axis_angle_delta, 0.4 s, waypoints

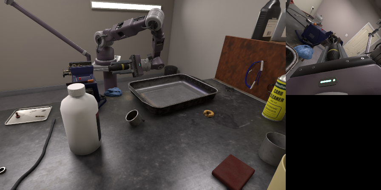R 285 70 1006, 35 -94 0, -54 -21 81, 35. Camera 1059 171 1256, -89 6 -46, 5 100 3

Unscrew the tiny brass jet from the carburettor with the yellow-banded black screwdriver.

position: -0.1 0.0 0.1; rotation: 0.35 -0.94 0.00 36.9; gripper: 2.5
